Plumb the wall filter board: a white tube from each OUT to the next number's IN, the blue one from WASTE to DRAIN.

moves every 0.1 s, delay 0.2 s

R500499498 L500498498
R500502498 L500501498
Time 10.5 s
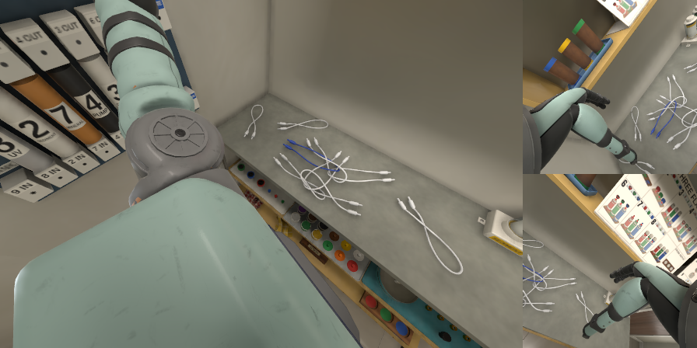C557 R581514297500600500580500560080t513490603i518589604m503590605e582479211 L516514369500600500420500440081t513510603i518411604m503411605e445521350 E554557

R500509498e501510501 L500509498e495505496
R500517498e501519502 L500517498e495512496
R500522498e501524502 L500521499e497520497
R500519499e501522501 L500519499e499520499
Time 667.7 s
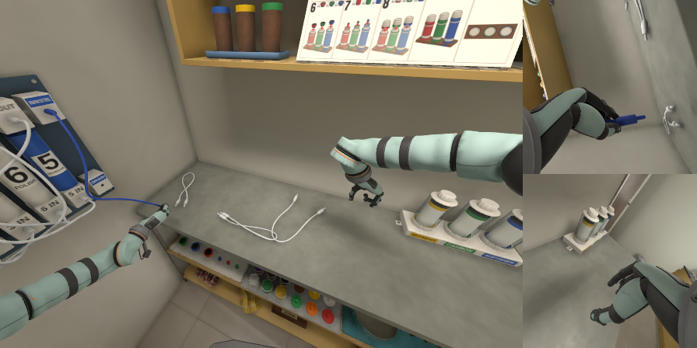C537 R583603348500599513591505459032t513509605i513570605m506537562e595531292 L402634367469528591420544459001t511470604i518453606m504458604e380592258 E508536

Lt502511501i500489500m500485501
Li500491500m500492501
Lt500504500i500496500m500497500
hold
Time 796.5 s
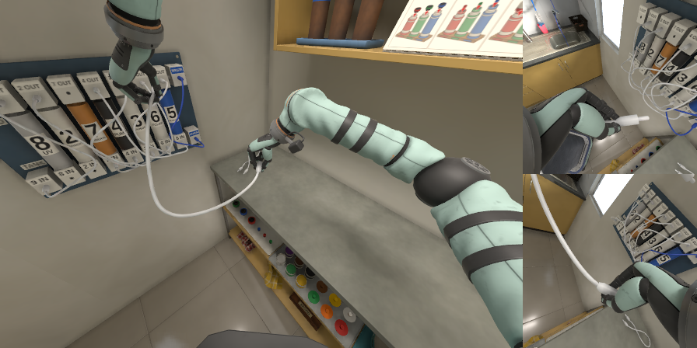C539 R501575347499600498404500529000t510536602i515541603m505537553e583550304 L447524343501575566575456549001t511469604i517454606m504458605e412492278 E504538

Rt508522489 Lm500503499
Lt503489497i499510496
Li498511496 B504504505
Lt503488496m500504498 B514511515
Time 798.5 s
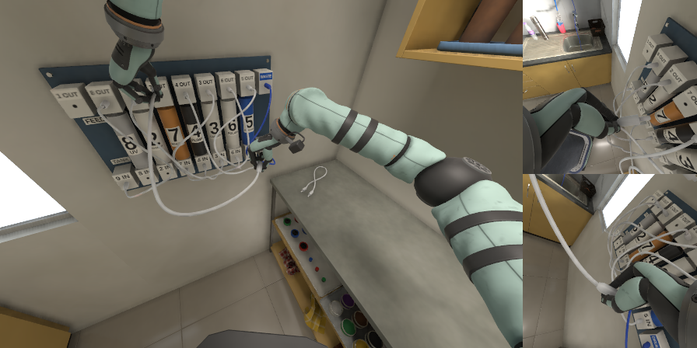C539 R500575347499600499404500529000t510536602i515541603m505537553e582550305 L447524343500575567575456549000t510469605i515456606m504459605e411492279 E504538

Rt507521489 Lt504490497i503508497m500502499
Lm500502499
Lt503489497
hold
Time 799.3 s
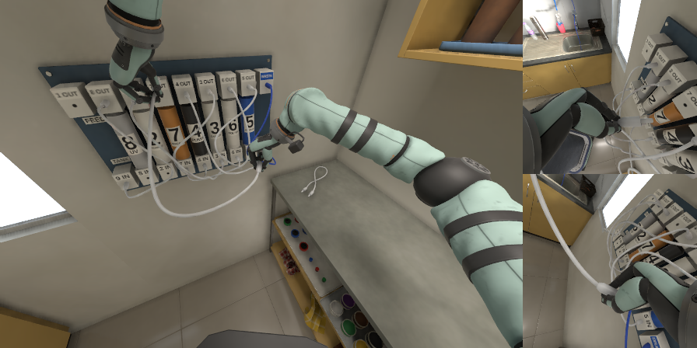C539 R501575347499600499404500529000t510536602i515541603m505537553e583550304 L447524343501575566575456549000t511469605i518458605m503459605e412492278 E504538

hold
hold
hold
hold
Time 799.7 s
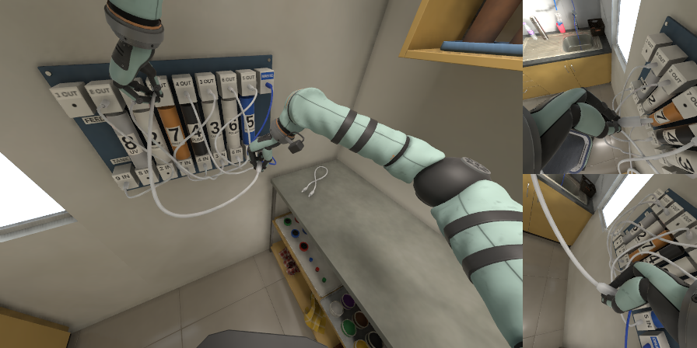C539 R501576347499600499404500529000t510536602i515541603m505537553e583550304 L447524343501575566575456549000t511469605i518458605m503459605e412492278 E504538

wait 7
Ri504481489
hold
hold
hold
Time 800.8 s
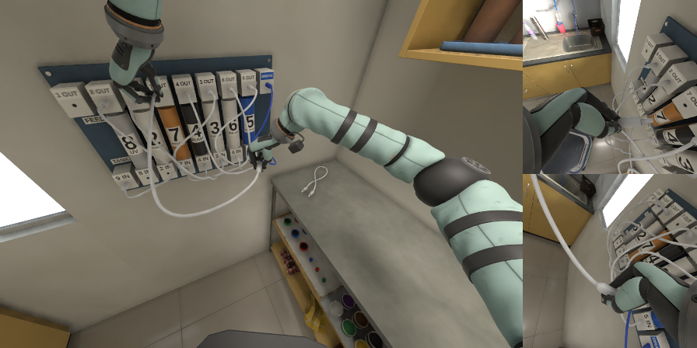C539 R501576347499600499404500529000t510536602i515541603m505537553e583550304 L447524343501575566575456549000t511469605i518458605m503459605e412492278 E504538

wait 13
Rt508521490
hold
hold
hold
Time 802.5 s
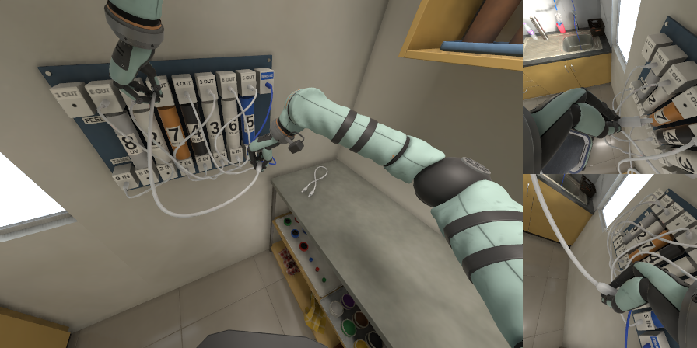C539 R501576347499600499404500529000t510536602i515541603m505537553e583550304 L447524343501575566575456549000t511469605i518458606m503459605e412492278 E504538

hold
hold
hold
hold
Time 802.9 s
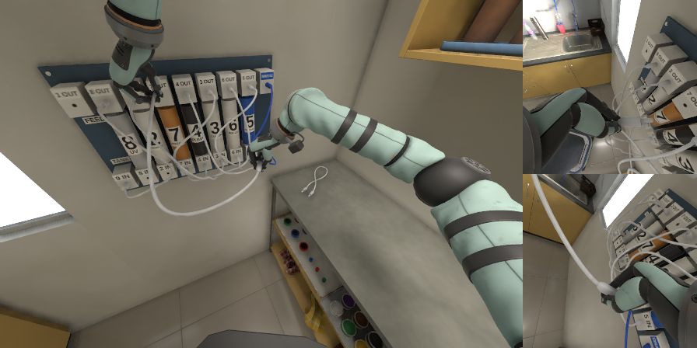C539 R501576347499600499404500529000t510536602i515541603m505537553e583550304 L447524343501575566575456549000t511469605i518457606m503459605e412492278 E504538

hold
L492510513497498499500
L483522527494496498500
L479526532493496497500t502488496i499508497m500503498
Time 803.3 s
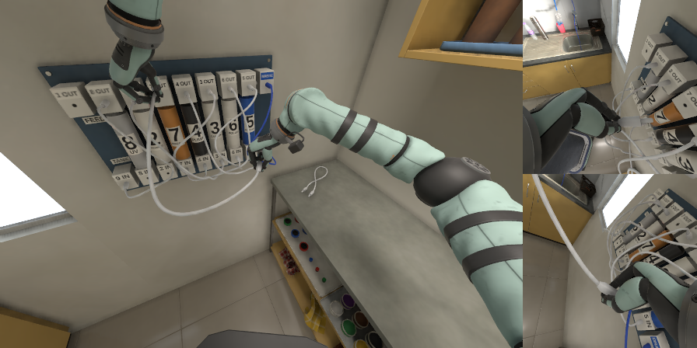C539 R501576347499600499404500529000t510536602i515541603m505537552e583550304 L447525344501575566575456550000t511469605i518457606m503459605e412492278 E504538

L479525531494496497500t503486496i498509497m501504498
L483519527495496498500t503484495i498510496
L486513523497497499500t503483494i498512495m501505497
L491505518t503482493i499513494m500506497
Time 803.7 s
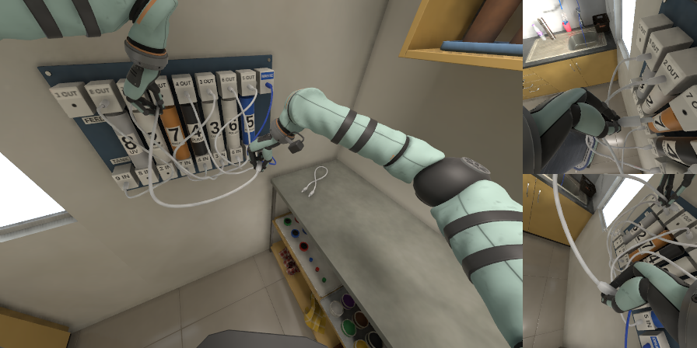C539 R501576347500600499404500529000t510536602i515541603m505537552e583550304 L438537358500582557569459559000t511469605i518457606m504459605e413499286 E504538

L494499513500500500500t504480492i500515494
L497497508m500506497
L499498504t504486495i502511496m500504498
L499498502t503491497i502508497m500502499
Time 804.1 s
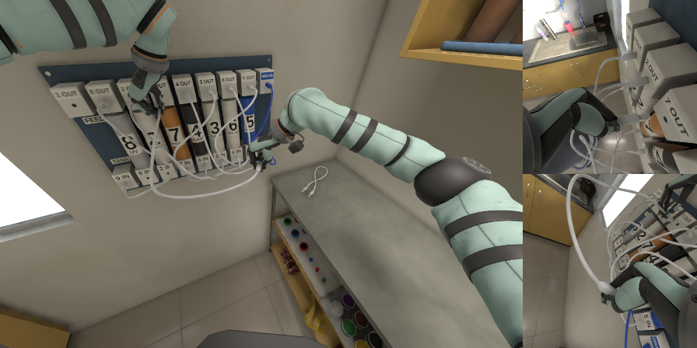C539 R501575346500600499404500529000t510536602i515541603m505537552e583550304 L433540366499583555568460562000t510467604i515457606m503460605e416502291 E504538

Lt503490497
Rt508521489 Li500508497
hold
hold
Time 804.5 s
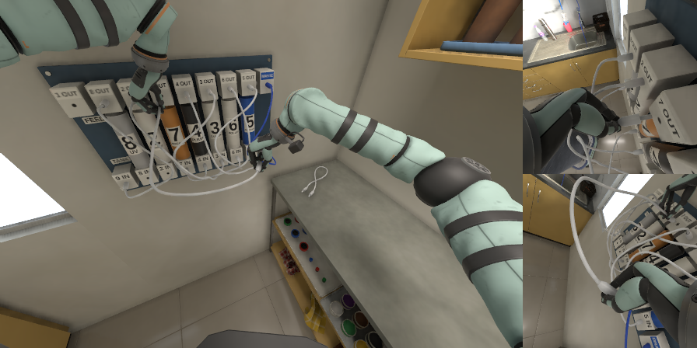C539 R501576347500600499404500529000t510536602i515541603m505537552e583550304 L433539367499583555568460561000t511469605i517458605m503460606e418502292 E504538

hold
L501499499
hold
L503499501
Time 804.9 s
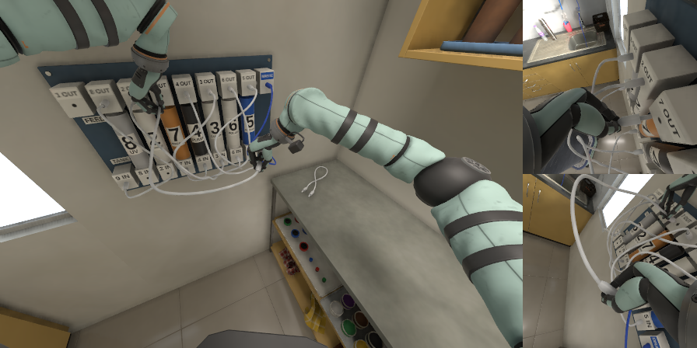C539 R501576347500600499404500529000t510536602i515541603m505537552e583550304 L433539367499583556568459561000t511469605i517458605m503460606e417502292 E504538

L505498504
L503498504
L501497503
L500496502499500499500
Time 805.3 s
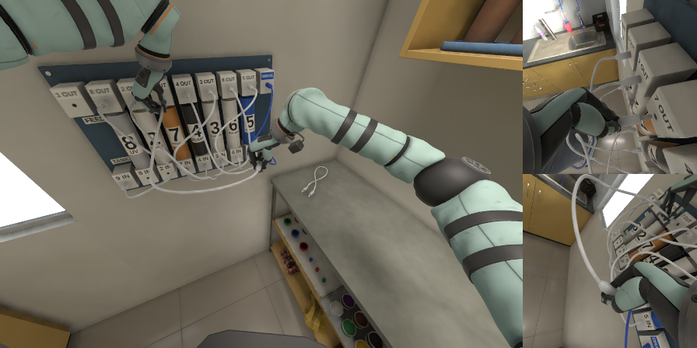C539 R501576347500600499404500529000t510536602i515541603m505537552e583550304 L434539369499583556568460561000t511469605i517458605m503460606e419503293 E504538

L499494501497499498500
L500491501492499497500
L501489501490499496500
L502491501494499497500t502488496i500508497m501503498
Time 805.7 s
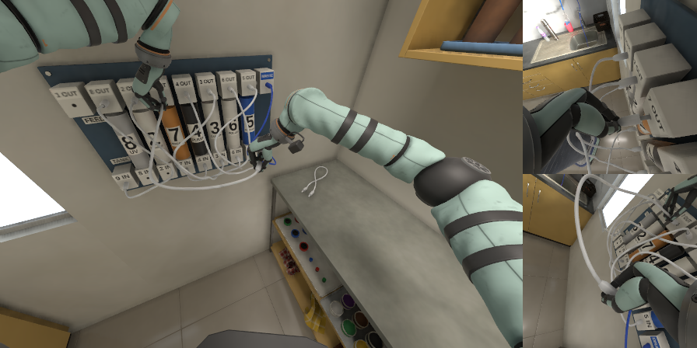C539 R501575347500600499404500529000t510536602i515541603m505537553e583550304 L434538370501587550566462565000t511469605i517458605m503460606e425503296 E504538

L501496501t503486496i500509497m501504498
L499498500t503484495i499511496
L498499500t503483494i499512495m500505497
Lt503481493i498514494m500506496
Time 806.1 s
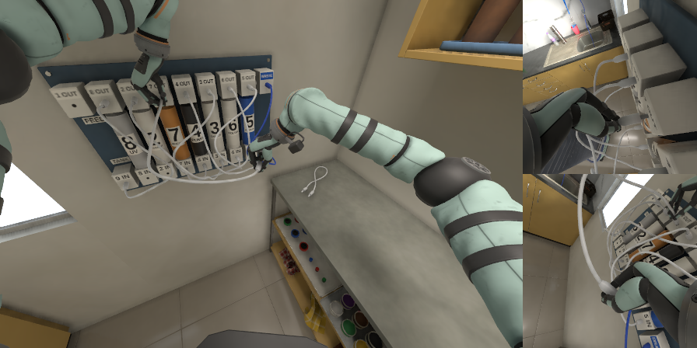C539 R501575347499600499404500529000t510536602i515541603m505537553e582550304 L434536371504589545564464567000t512468605i518457606m504460606e429503298 E504538

Lt503480492i498515494m501507496
Lt503478491
hold
hold
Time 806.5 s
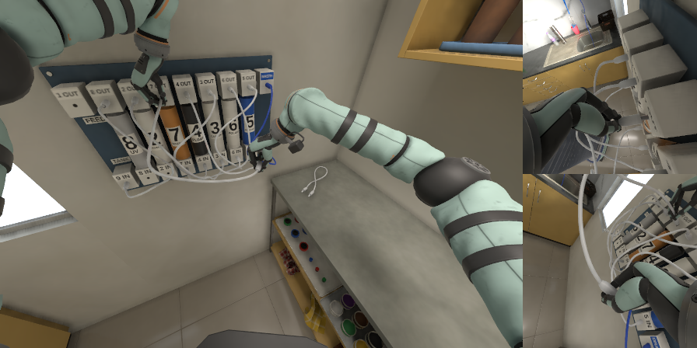C539 R501575347499600499404500529000t510536602i515541603m505537553e583550305 L434536371504589545564463567000t511468605i519457606m504461605e430503298 E504538

Li500516493
hold
L499499500t506472487i499521490m499509496
L498500504502501501500t509458472i497531480m500514491
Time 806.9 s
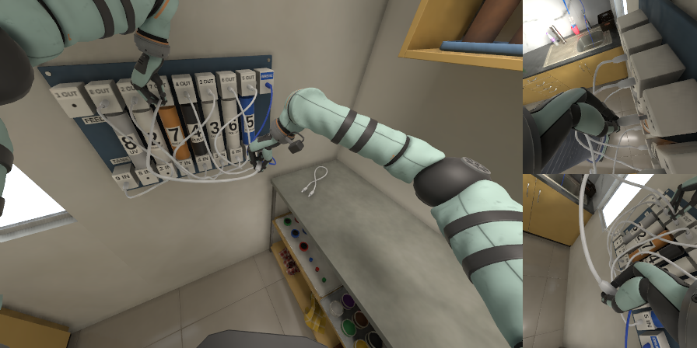C539 R501576347499600499404500529000t510537602i515541603m505537553e583550304 L434536371503589545564464567000t510468605i516457606m505461605e429503298 E504538

L497502508503502502500t511452461i496537473m500518487
L495502511
L495502512i495536473m502516488
L494502513
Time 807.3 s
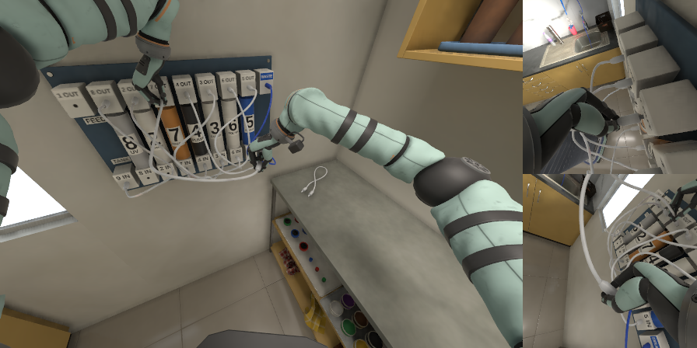C539 R501575347499600499404500529000t510537602i515541603m505537553e582550305 L433536374503588547566463565000t511466604i518457606m504462604e429504299 E504538

L493503515i495537473m502516489
Rt508520490 L492504516
L492505518
hold
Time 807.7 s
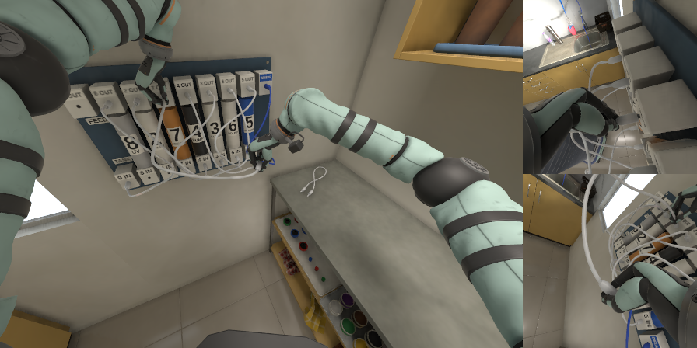C539 R500575348499600499404499529000t510537602i515541603m505537553e581551308 L432536377503588547566463565000t510465604i518455606m503462604e433508305 E504538

L493505517t512456463
Lt512457464
L492504515i494542471
hold
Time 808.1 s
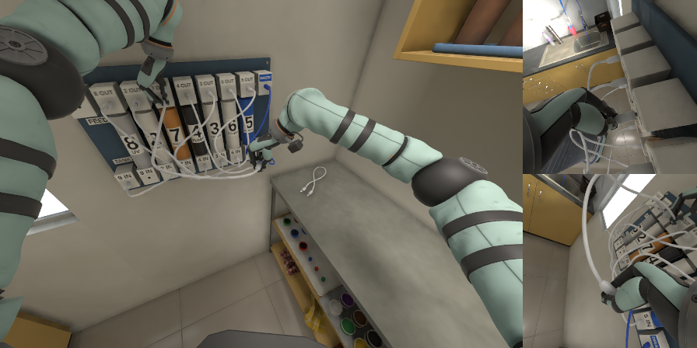C539 R500575348499600499404499529000t510536602i515541603m505537553e581551308 L432536379503588547566463565000t509462603i518452607m503460605e435509307 E504538

L493505515
hold
hold
hold
L491505515
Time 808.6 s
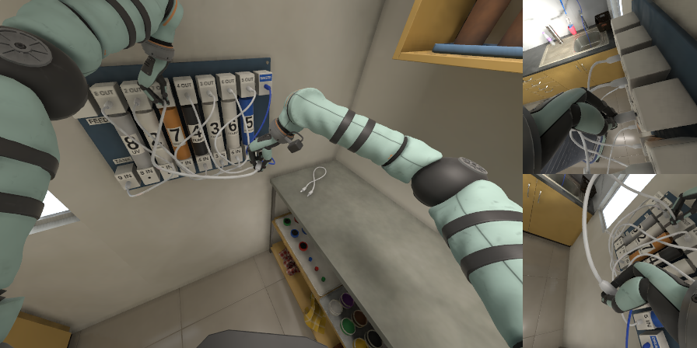C539 R500575348499600499404499529000t510536602i515541603m505537553e581551308 L433536379503588547565463566000t509462603i518451607m503460605e436510307 E504538

L490505515
L490505515
L491506514
L497502507500500500500
hold
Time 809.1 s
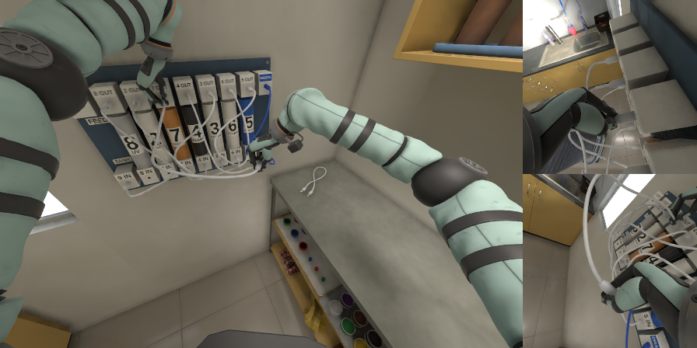C539 R500575348499600499404499529000t510536602i515541603m505537553e581551308 L432536379503588547566463566000t509461602i518451607m503460605e436510307 E504538

hold
hold
hold
Rt509520490
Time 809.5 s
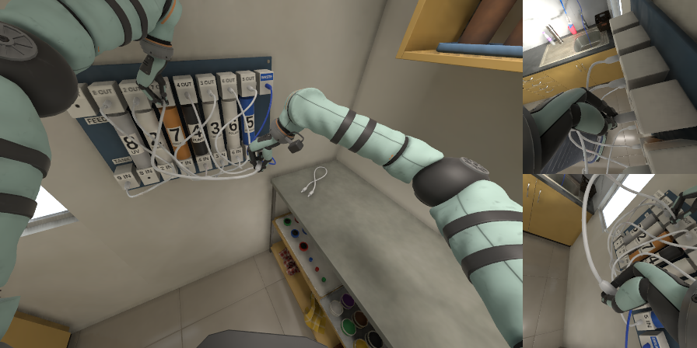C539 R501575348499600499404500529000t510536602i515541603m505537553e582550306 L433536377503588547565462566000t509461602i519452607m503460605e435508304 E504538

R497502503
R492509498 L497502507
R486517494 L498502506t511459467i494540474
R484521491 Lt509469479i496532482m502510492
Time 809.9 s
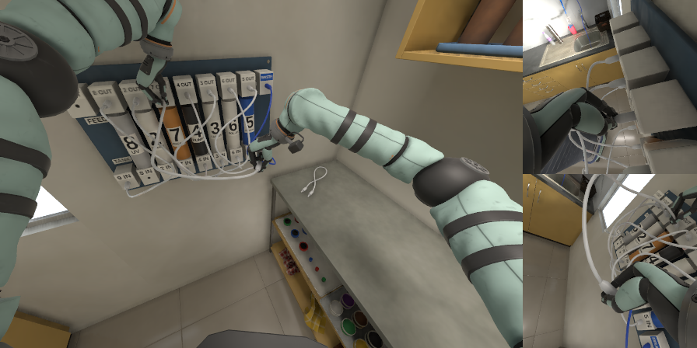C539 R500575347499600499404500529000t510536602i515541603m505537553e582551307 L433536378503588547565463566000t510461602i519452607m503460605e435508304 E504538

R484521490 Lt504496497i498510495m500493500
R484521489 Lt503516502i500491499m499485500
R484520489 Lt504520503i500487499m501483501
R484520488 Lt506522503i500490498m501487500
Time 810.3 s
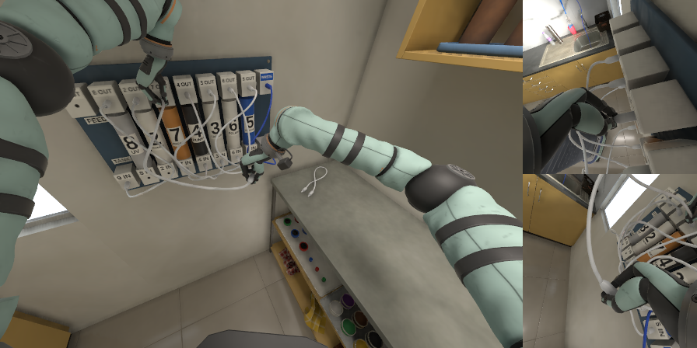C539 R494584342500600499404500529000t510536602i515541603m505537553e581555306 L433536377503588547565463566000t509461602i518451607m502458605e435508304 E504538

R484519485501500500500 Lt502511501i500495499m501494500
R485517483 L500497494500500500500t500503500i500500499m501499500
R485517482 Lt499498500
R486518483t509521490 Li500502500
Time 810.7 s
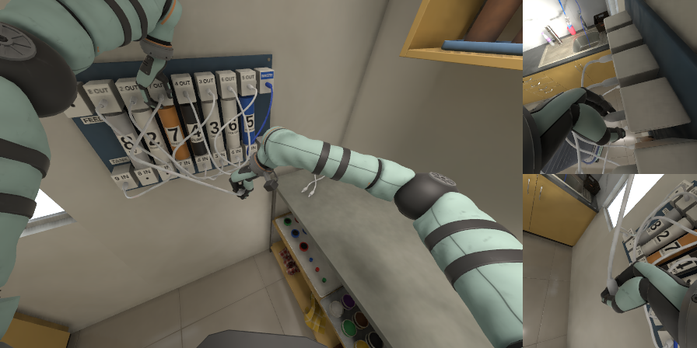C540 R487594335500600499404500529000t509537602i515540603m505537552e578560304 L433537377503588547566463566028t513481605i518440605m503441605e435508301 E504538

R486519486t509518492i503485492 L501497497
R485520488t509520491i503483491 L500489494500503503500
R485520487t509514494i502489495 L500479489501506505500
R487516487t509515494i502488494 L503475481501506505500
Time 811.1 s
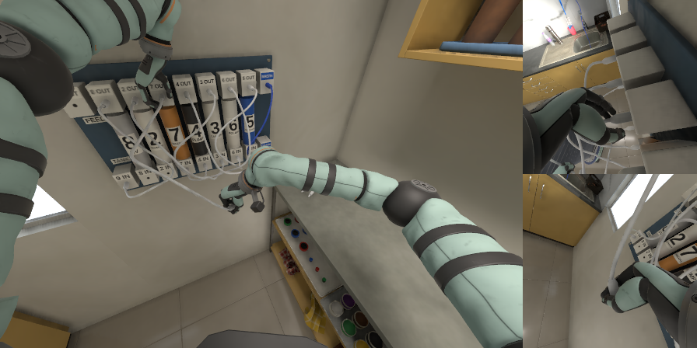C539 R480604329500600499404500529000t509536602i515540603m505537552e572567305 L432536377503588547566463565025t513480605i518442605m504442606e435506301 E504538

R489513488 L507478474501506505500
R493509490 L513484466501505505500
R497504494 L518490461500503504500
R499501497 L522497460500503502500
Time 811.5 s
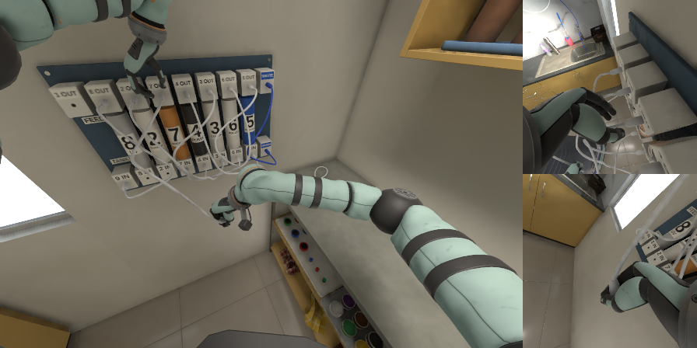C539 R474611324500600499404500529000t511535603i515541604m505537552e569570304 L434528370501588548574468559025t513479605i518442605m504442606e431499294 E504538

L524502462499503502500
R501500500 L522503465499502502500
R501499500501500500500 L519503469499501501500
L514502478499501501500
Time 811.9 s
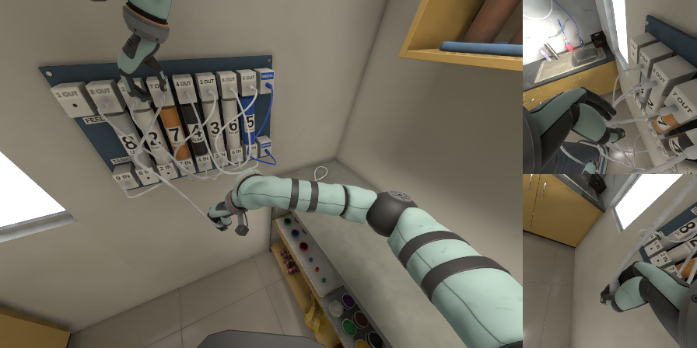C539 R473612323500600499404500529000t511535603i515541604m505537552e568571304 L442526354499587549579471555025t513479605i518442605m504442606e423491284 E504538

Rt507516493 L508500487
L504500493
L502499497
L501499498500500500500
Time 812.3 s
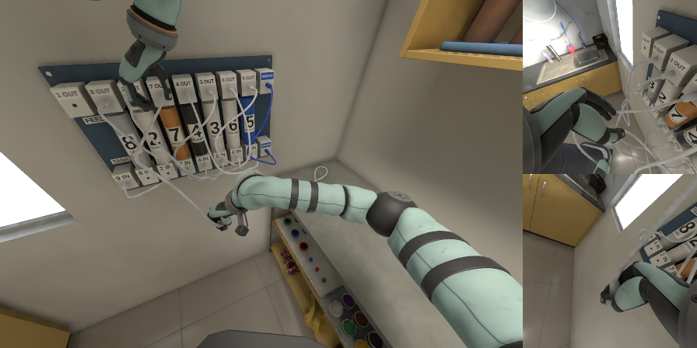C539 R473612323500600500404500529000t511535603i515541604m505537552e568571304 L448527344498587548580473553025t513479605i518442605m504442606e421489280 E504538

hold
hold
hold
hold
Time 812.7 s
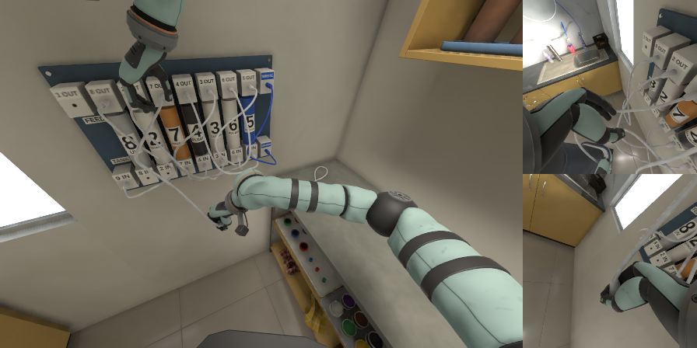C539 R473612323500600500404500529000t511535603i515541604m505537552e568571304 L448528343498588548580473553025t513479605i518442605m504442606e421489280 E504538

Rt504508497i501493497
Rt500499500i500499500
Ri500501500
Rt500499500i499502500
Rt500499500
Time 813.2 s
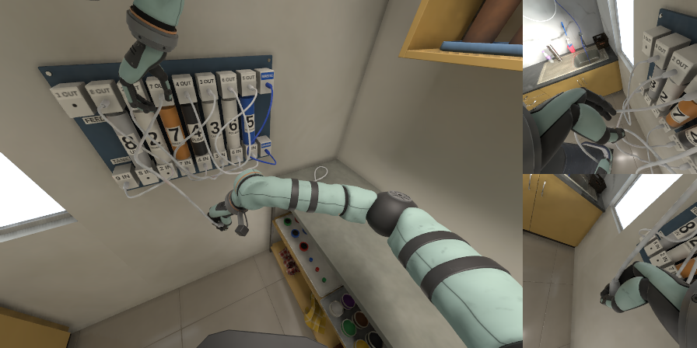C539 R473612323500600500404500529000t511534603i516542604m505537552e568571304 L448528343498588548580473553025t513479605i518442605m504442606e421489280 E504538

Rt500498500i499503500
Rt501491500i499511500m500500503
Rt502482500i499518500m500499504
Rt502476500i499521501m500499508
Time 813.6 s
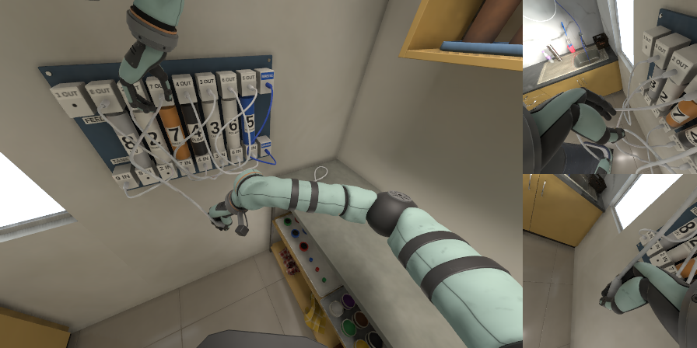C539 R473612323500600500404500529000t511531604i515544604m505537553e568571304 L448528343498588548580473553025t513479605i518442605m504442606e421489280 E504538

Ri499517501
Rt500491500m500500505
Rt500498500i499504500
Rt500501501
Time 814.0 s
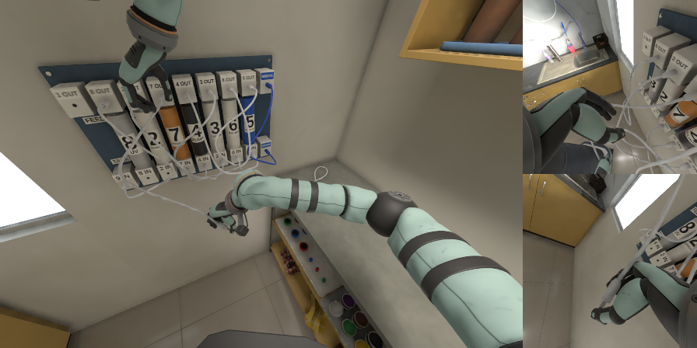C539 R473612323500600500404500529030t513509604i513567605m505536560e568571304 L448528343498588548580473553025t513479605i518442605m504442606e421489280 E504538

hold
R505494499t500501500
R511485501
R516478503 L502498499
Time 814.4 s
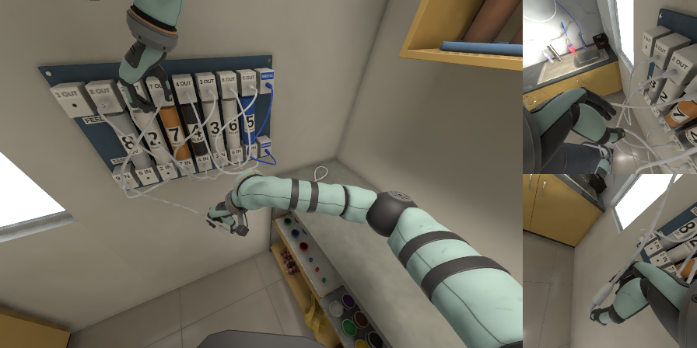C539 R473612323500600500404500529031t513509605i513569605m505536562e568571304 L448528343498588548580473553025t513479605i518442605m504442606e421489280 E504538

R519476505
R521477505
R522478507
R524479508
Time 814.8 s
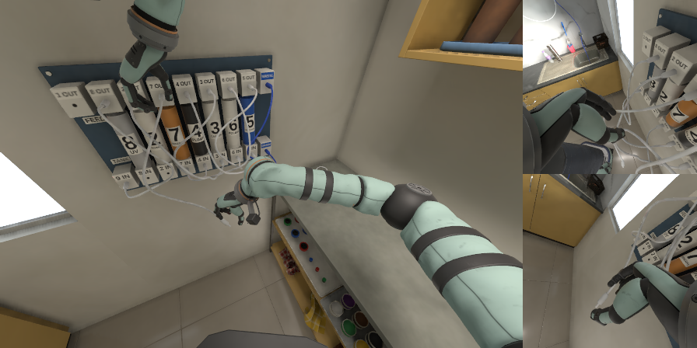C539 R480603326500600500404499529031t513509604i513569605m505536562e574566305 L449528343498588548580473553025t513479605i518442605m504442606e422489280 E504538

R526479510499499500500
R527479512
R529479512
R529479512
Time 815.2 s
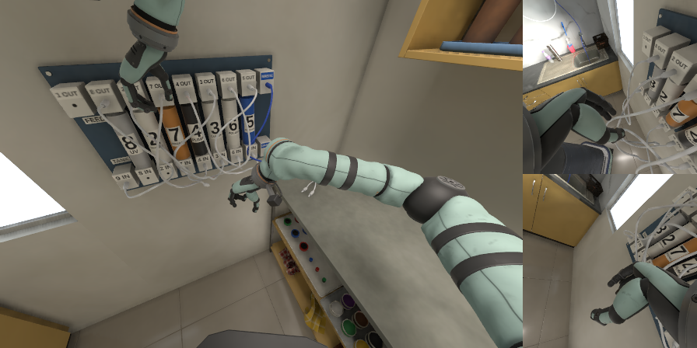C539 R491594330499600500404499528031t513509604i513569605m505536562e582561304 L449528343498588548580473553025t513479605i518442605m504442606e421489280 E504538

R529479512
R527480511
R524482510
R518487507
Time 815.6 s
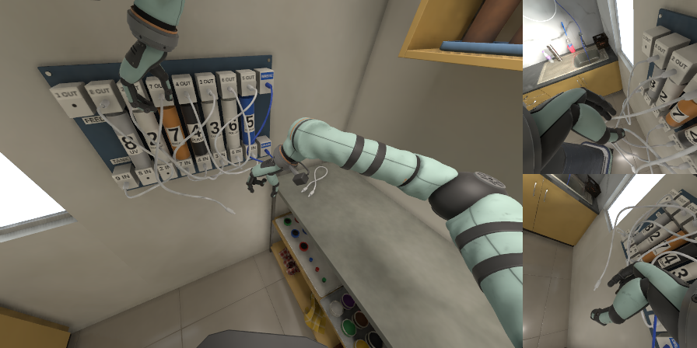C539 R504586336499600500404499528031t513509604i513569605m505536562e591556301 L449528343498588548580473553025t513479605i518442605m504442606e421489280 E504538

R511492504
R505495502
R502497500499499500500
R501498499
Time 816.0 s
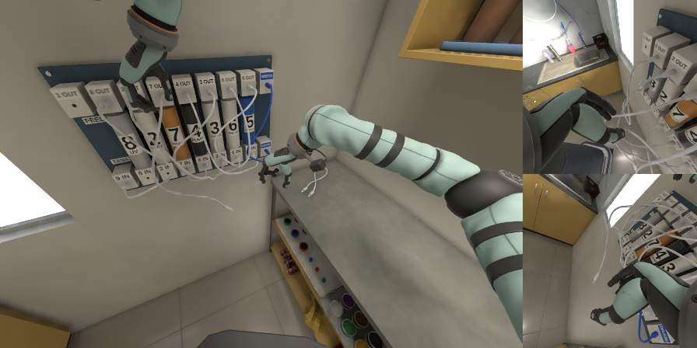C539 R511581339499600499404499528031t513509604i513569605m505536562e595553299 L449527343498588548580473553025t513479605i518442605m504442606e421489280 E504538

R500498499500500500500
hold
R500499498
hold
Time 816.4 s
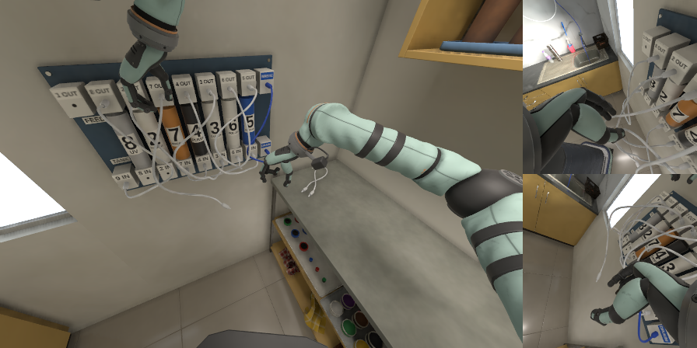C539 R511581339499600499404500527031t513509604i513569605m505536562e595553299 L449528343498588548580473553025t513479605i518442605m504442606e421489280 E504538

hold
hold
hold
hold
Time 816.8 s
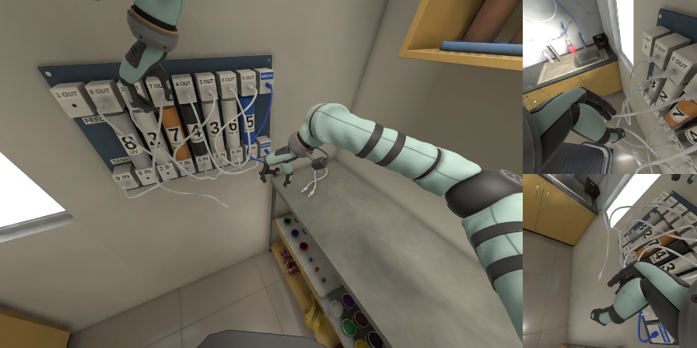C539 R511581339499600499404500527031t513509604i513569605m505536562e595553299 L449527343498588548580473553025t513479605i518442605m504442606e421489280 E504538

hold
hold
hold
hold
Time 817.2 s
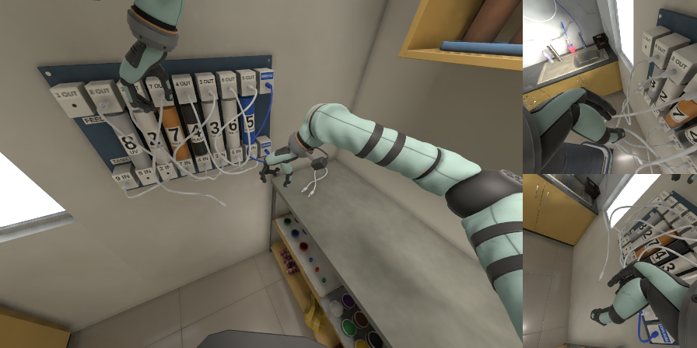C539 R511581339499600499404500527031t513509604i513569605m505536562e595553299 L449528343498588548580473553025t513479605i518442605m504442606e421489280 E504538

hold
hold
hold
hold
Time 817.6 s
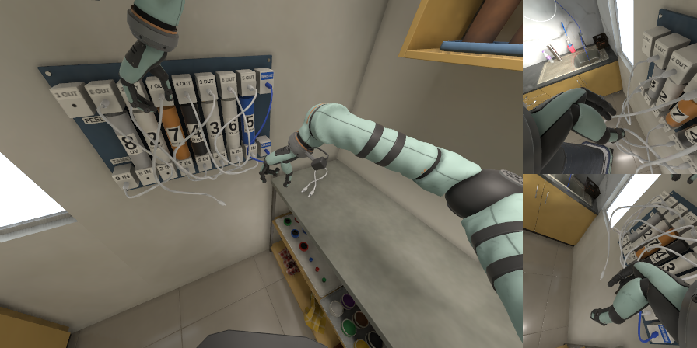C539 R511581339499600499404500527031t513509604i513569605m505536562e595553299 L449527343498588548580473553025t513479605i518442605m504442606e421489280 E504538

hold
hold
hold
hold
